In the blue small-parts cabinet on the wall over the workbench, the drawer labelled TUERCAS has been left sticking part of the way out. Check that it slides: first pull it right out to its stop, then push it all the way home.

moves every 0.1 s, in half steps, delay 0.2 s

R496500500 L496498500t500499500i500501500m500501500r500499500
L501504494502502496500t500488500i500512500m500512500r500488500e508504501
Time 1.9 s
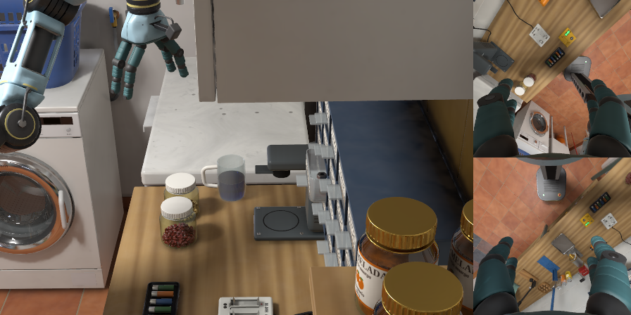C530 R394626479500600500572500570112t519434631i519566631m481566631r481434631e325605478 L458643566500600500428500430112t519566631i519434631m481434631r481566631e405619613

L509512485505504491500e520510502
L520522472509506483500t500489500i500511500m500511500r500489500e524508498
L531530463512508477500t500489500i500511500m500511500r500489500e528506494
L538536454515510469500t500489500i500511500m500511500r500489500e533506491
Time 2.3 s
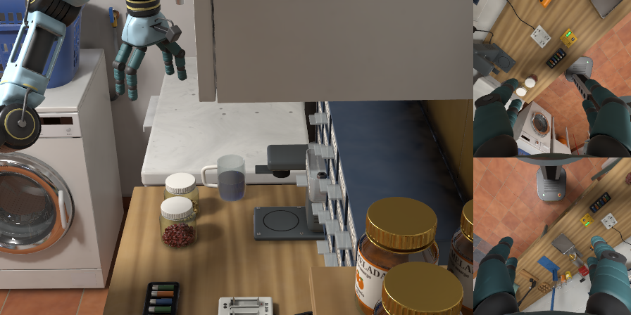C530 R394626480500600500572500570112t519434631i519566631m481566631r481434631e325605478 L460645565504600502427504431093t519554631i519445631m481445631r481555631e407619613

L544542448519510464500t500489500i500511500m500511500r500489500e533502485
R494498499 L547544444521512460500t500489500i500511500m500511500r500489500e537502483
L547546444520514458500t500489500i500511500m500511500r500489500e538502479
L547544446520514458500t500489500i500511500m500511500r500489500e534500475
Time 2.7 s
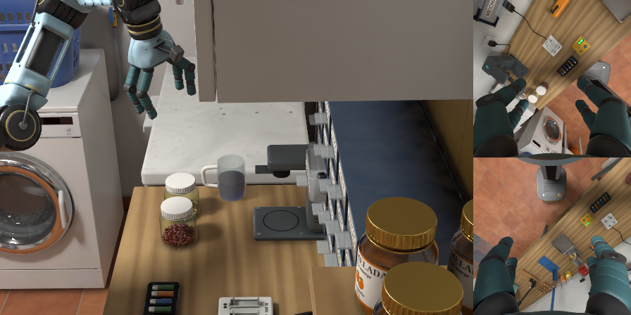C530 R394626479500600500572500570112t519434631i519566631m481566631r481434631e325604478 L467652557522597512426524437069t519542631i519456631m481456631r481544631e412620610

L548542450520514458500t500488500i500511500m500511500r500489500e536502475
L546542452520514458500t500488500i500512500m500512500r500488500e542506474
L546540454520514458500t500494500i500512500m500512500r500488500e544508472
L544538456520514458500t500495500i500506500m500506500r500494500e537504469
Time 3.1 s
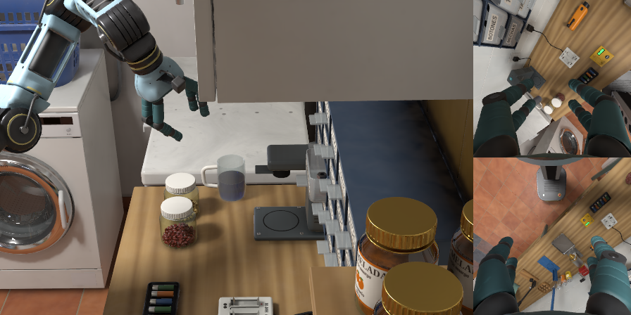C530 R394626479500600500572500570112t519434631i519566631m481566631r481434631e325604478 L476659549544587520430548446043t519528632i519468632m481468632r481532632e418620606

R496500500 L544536458520514458500t500498499i500502499m500502499r500498499e533500465
L543534460520514458500t500493498i500507498m500507498r500493498e535502463
L541534462520514458500t500499500i500502500m500502500r500498500e537506463
L539532466521514460500e541512464
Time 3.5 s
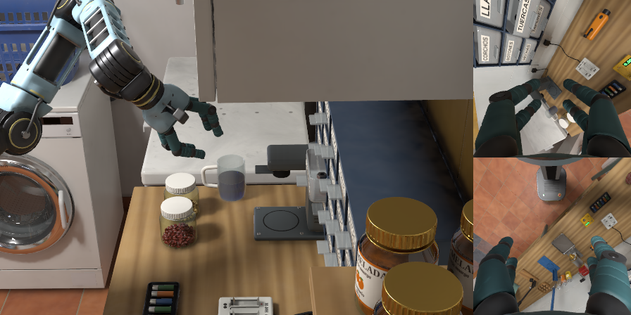C530 R394626479500600500572500570112t519434631i519566631m481566631r481434631e325605478 L483664543562574525439566456032t519523631i519475631m481475631r481525631e423620601

L539530468521516460500e541514464
L540528472521516460500e543518464
L538528475520514458500e536514459
L536526477522514458500e534514457
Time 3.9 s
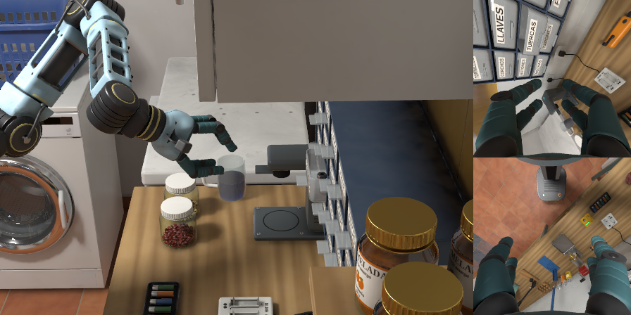C530 R394626479500600500572500570112t519434631i519566631m481566631r481434631e325604478 L492669537580553528454584471030t519523631i519477631m481477631r481523631e430622594

L534524477522514458500e536518457
L534522481522514458500e534518457
L533520483523516460500e532520459
L531518487521514462500e533526465
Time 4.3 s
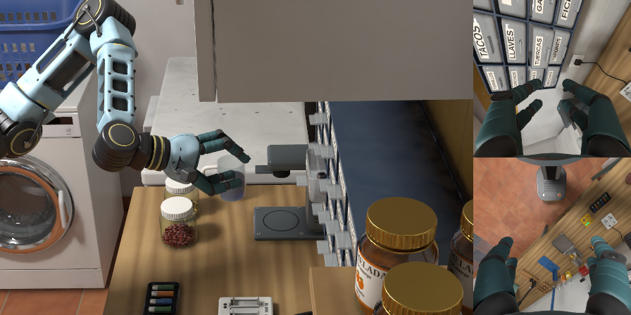C530 R394626479500600500572500570112t519434631i519566631m481566631r481434631e325605478 L498673533592530526473595484030t519523631i519477631m481477631r481523631e436624587

L527514490519514464500e529526469
L521512492515512469500e524520472
L516508495512510475500
L508504497509506483500
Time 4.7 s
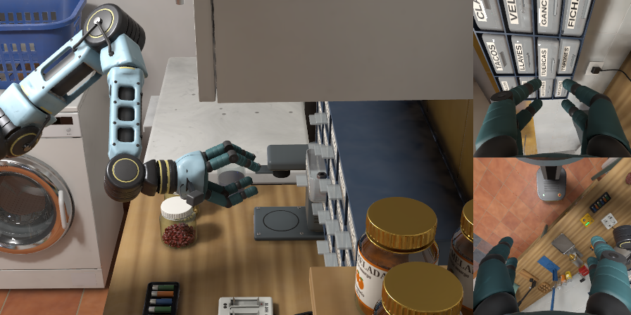C530 R394626479500600500572500570112t519434631i519566631m481566631r481434631e325604478 L504676531597508522493600496030t519523631i519477631m481477631r481523631e440628581

hold
hold
hold
hold
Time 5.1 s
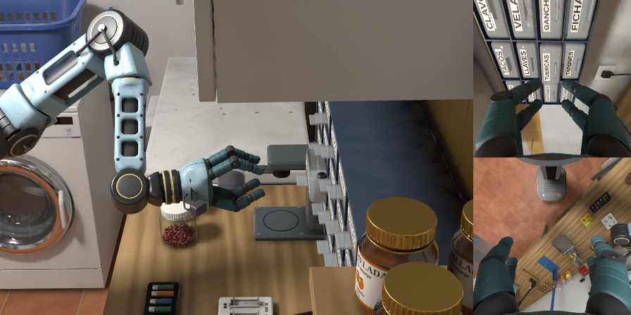C530 R394626479500600500572500570112t519434631i519566631m481566631r481434631e325604478 L505676530598500519500600500030t519523631i519477631m481477631r481523631e441628579

hold
hold
hold
L494496501
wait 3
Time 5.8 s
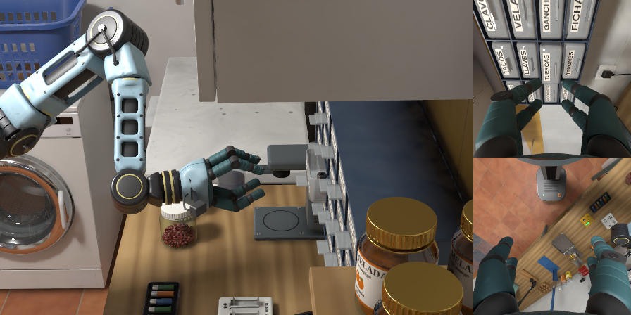C530 R394626479500600500572500570112t519434631i519566631m481566631r481434631e325604478 L505676530598500519500600500030t519523631i519477631m481477631r481523631e441628579

L500498502t500498500i500502500m500502500r500498500
L515502507t500494500i500506500m500506500r500494500
L533504515
L554508521t500494500i500506500m500506500r500494500
L568508524t500494500i500506500m500506500r500494500
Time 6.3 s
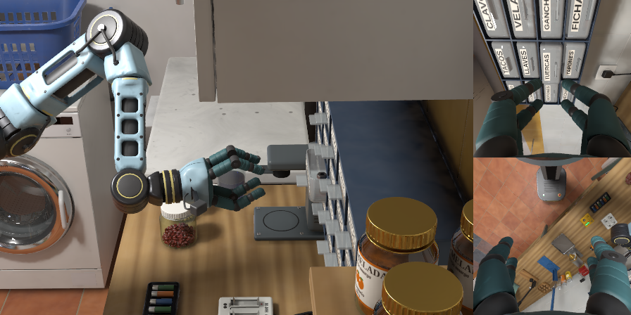C530 R394626479500600500572500570112t519434631i519566631m481566631r481434631e325604478 L507676531598500519500600500024t519520631i519479631m481479631r481521631e442629580

L572508520t500494500i500506500m500506500r500494500
L566504516t500494500i500506500m500506500r500494500
L549500510t500494500i500506500m500506500r500494500
L530498503t500494500i500506500m500506500r500494500
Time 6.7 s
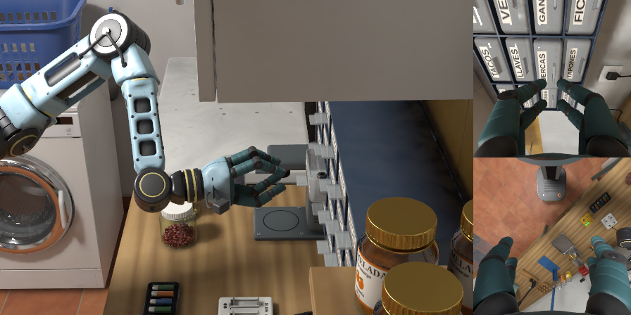C530 R394626480500600500572500570112t519434631i519566631m481566631r481434631e325604478 L518678534598500519500600500010t519512631i519486631m481486631r481514631e443631580

L514498501t500498500i500506500m500506500r500494500
Lt500500499i500504500m500506500r500494500
Lt500490495i500514493m500513493r500487493
Lt500480489i500526484m500525484r500475484
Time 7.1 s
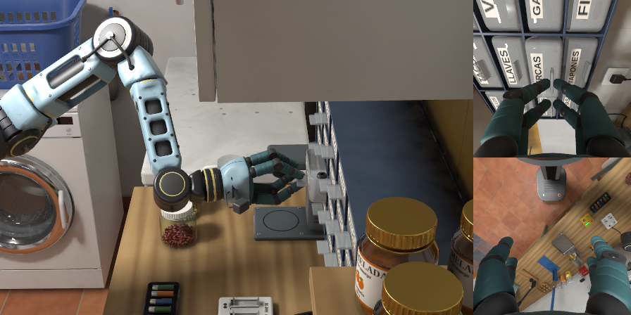C530 R394626479500600500572500570112t519434631i519566631m481566631r481434631e325604478 L523678535598500519500600500002t519509632i519490632m481492632r481508632e444632580

Lt500473484i500534474m500533474r500467474
Lt500475485i500533475m500531476r500469476
Li500534475m500531476r500469476
hold
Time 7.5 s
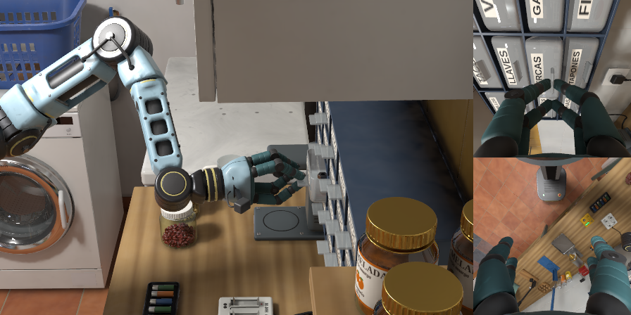C530 R394626479500600500572500570112t519434631i519566631m481566631r481434631e325604478 L524678535598500519500600500000t518507630i519493631m481495630r481505630e444632580

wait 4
L496496498
hold
hold
L486498499
L472498499
L452496498
L434496498
L424496499e493494511
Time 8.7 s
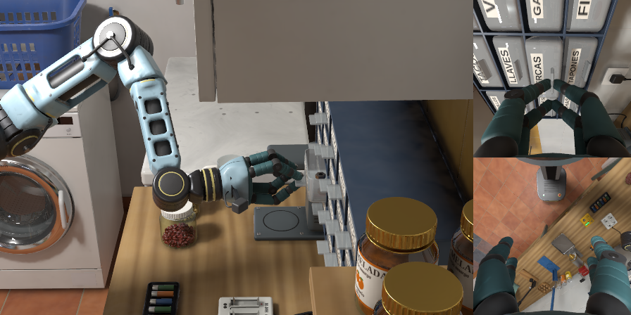C530 R395626479500600500572500570112t519434631i519566631m481566631r481434631e325604478 L521678535598500519500600500000t518507630i519493631m481495630r481505630e443631580

L424498499
L434498498
L446498499
L460498500
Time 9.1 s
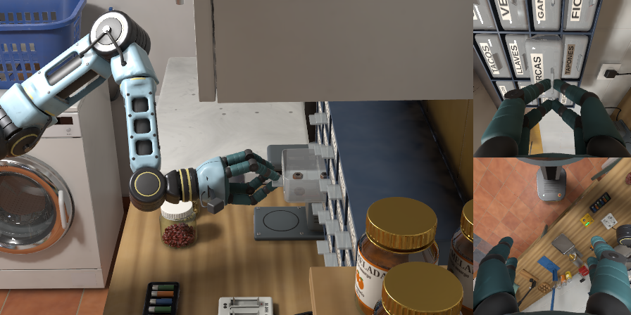C530 R394626480500600500572500570112t519434631i519566631m481566631r481434631e325604478 L510678535598500519500600500000t518507630i519493631m481495630r481505630e442630582

L468498499
L474498498
L480498498
hold
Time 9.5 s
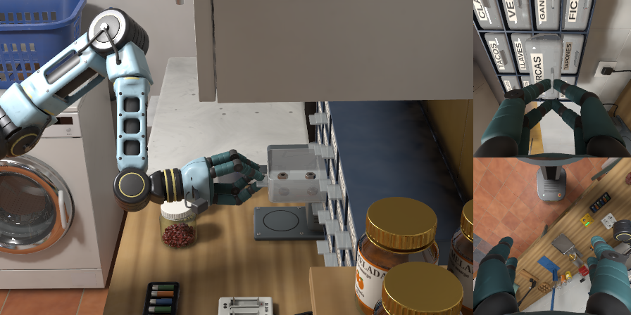C530 R394626479500600500572500570112t519434631i519566631m481566631r481434631e325604478 L505678535598500519500600500000t518507630i519493631m481495630r481505630e441629582

L488498499
hold
L488496499
hold
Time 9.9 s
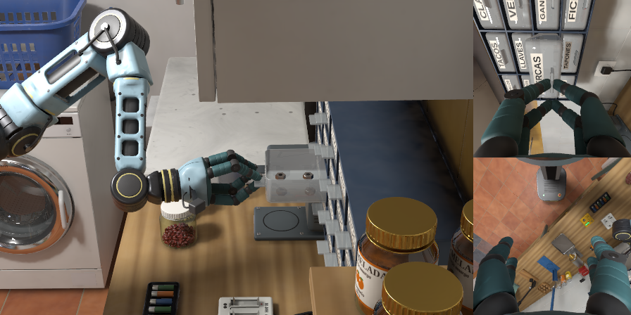C530 R395626479500600500572500570112t519434631i519566631m481566631r481434631e325604478 L504678535598500520500600500000t519507630i519493631m481495630r481505630e441629582

hold
L498496498
L512496499
L532496499
L556498499
L576498499
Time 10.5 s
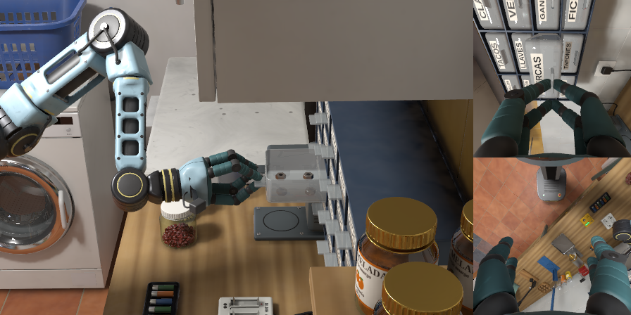C530 R394626480500600500572500570112t519434631i519566631m481566631r481434631e325604478 L506678535598500519500600500000t518507631i519493631m481495630r481505630e441629582

L584498499
L582496499
L574496499
L560496499
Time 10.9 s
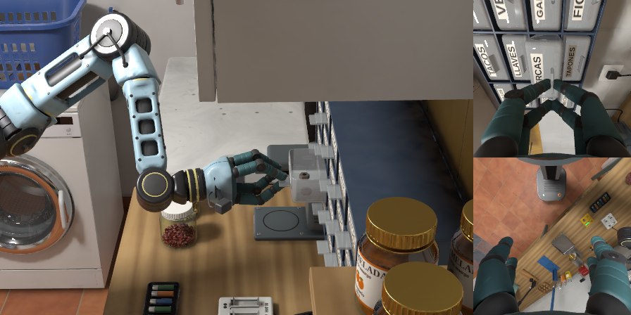C530 R395626480500600500572500570112t519434631i519566631m481566631r481434631e325604478 L519678535598500519500600500000t518507630i519493631m481495630r481505630e443631580

L546496500
L534496499
L526496500t500477486i500534474
L520496498
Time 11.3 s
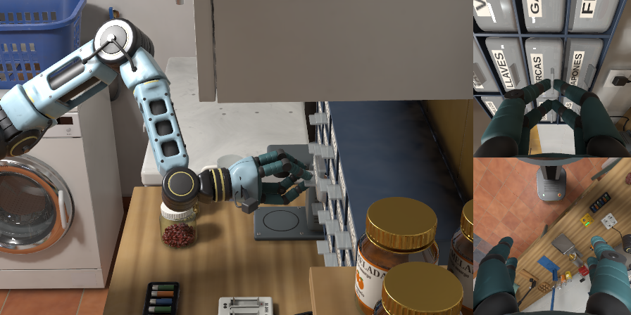C530 R394626480500600500572500570112t519434631i519566631m481566631r481434631e325604478 L528678535598500519500600500000t518507630i519493631m481495630r481505630e444633578

L514496499
L510498499
L508498499
hold
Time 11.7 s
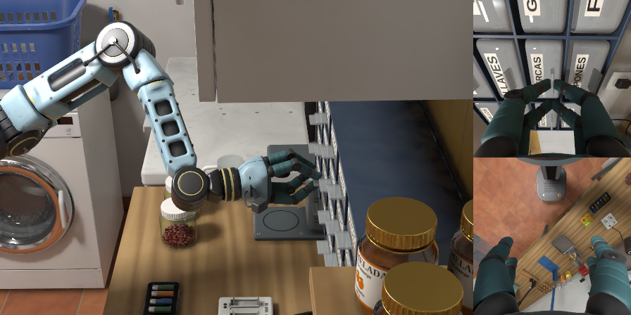C530 R394626480500600500572500570112t519434631i519566631m481566631r481434631e325604478 L531678535598500519500600500000t518507630i519493631m481495630r481505630e445633578

L508498499
hold
hold
L506498499t500482491i500526483m500525484r500475484
L504498498t500494498i500510496m500509496r500491496
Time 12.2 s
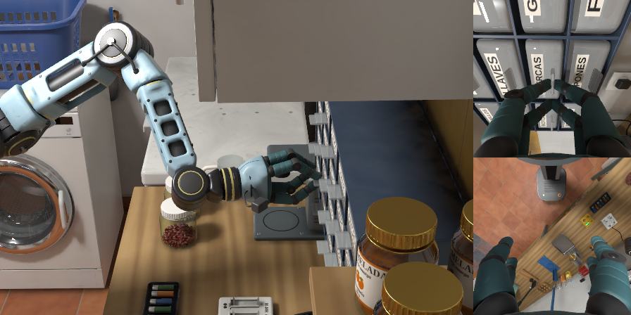C530 R394626480500600500572500570112t519434631i519566631m481566631r481434631e325604478 L531678535598500519500600500000t518508630i519493630m481495630r481505630e445634577

L498498498t500501500i500499500m500499500r500501500
L488498499t500503500i500497500m500497500r500503500
L466498499t500505500i500495500m500495500r500505500e495498512
L442498499t500517500i500482500m500483500r500517500
L416496501i500479499m500483500r500517500
L400494503t501511500i500485500m500485500r500515500
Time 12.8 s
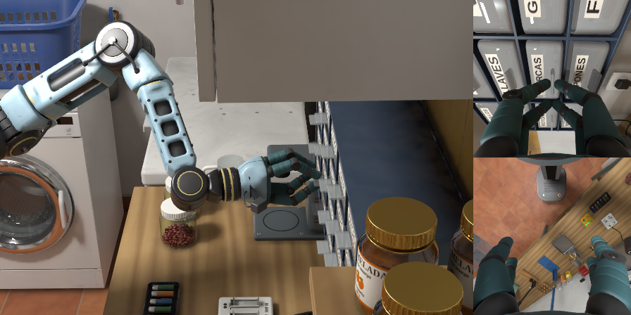C530 R395626479500600500572500570112t519434631i519566631m481566631r481434631e325605478 L529678534598500519500600500007t518512631i519489631m481491631r481509631e444633579

L400496503i500494500
L412498502
L436500500i500501500
L456500500
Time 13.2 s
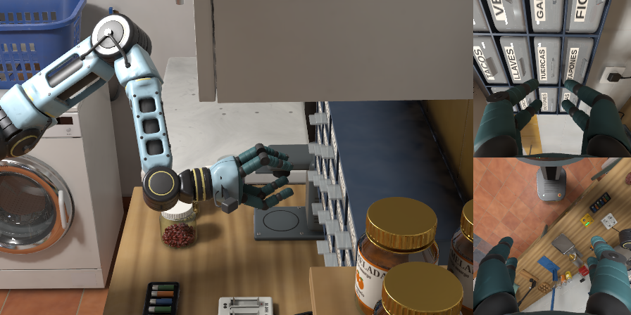C530 R394626480500600500572500570112t519434631i519566631m481566631r481434631e325605478 L515678535598500519500600500037t519526631i519473631m481475631r481525631e442630582

L472500500
hold
hold
L494498501
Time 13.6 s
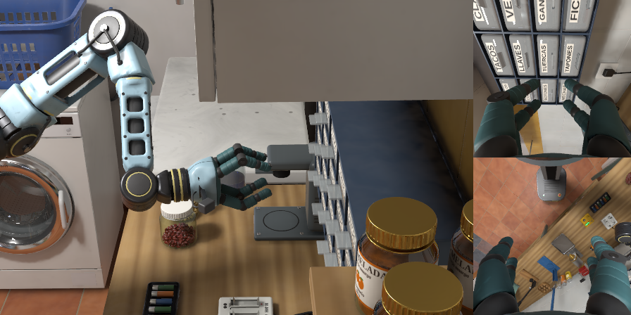C530 R395626479500600500572500570112t519434631i519566631m481566631r481434631e325605478 L508678535598500519500600500036t519526631i519473631m481474631r481526631e441629582

hold
hold
hold
hold
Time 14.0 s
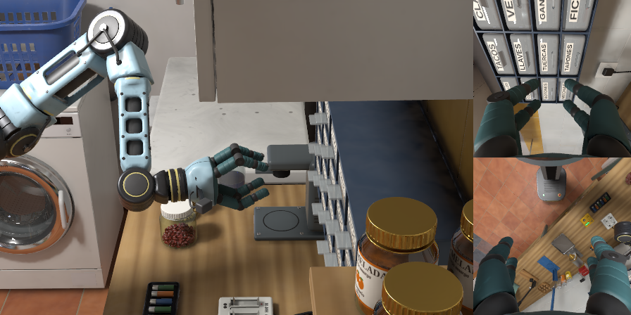C530 R394626479500600500572500570112t519434631i519566631m481566631r481434631e325605478 L508678535598500519500600500036t519526631i519473631m481474631r481526631e441629582

hold
hold
hold
hold
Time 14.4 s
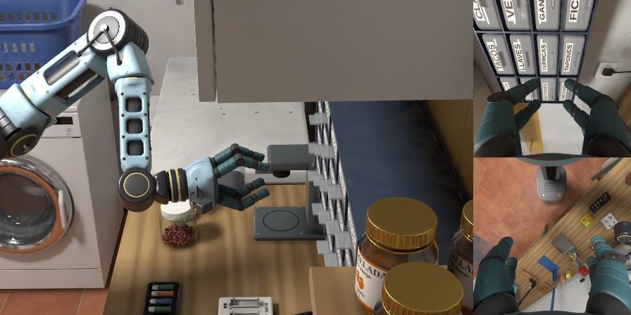C530 R394626479500600500572500570112t519434631i519566631m481566631r481434631e325605478 L508678535598500519500600500036t519526631i519473631m481474631r481526631e441629582

hold
hold
hold
hold
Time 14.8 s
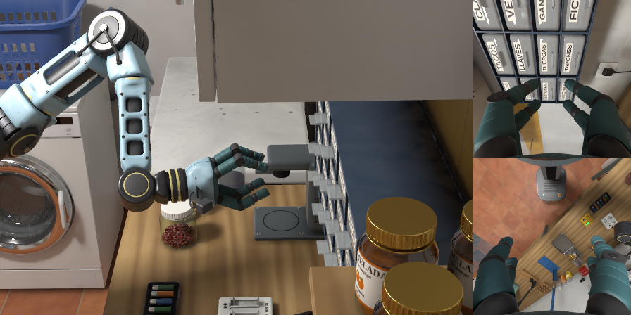C530 R394626479500600500572500570112t519434631i519566631m481566631r481434631e325605478 L508678535598500519500600500036t519526631i519473631m481474631r481526631e441629582

done
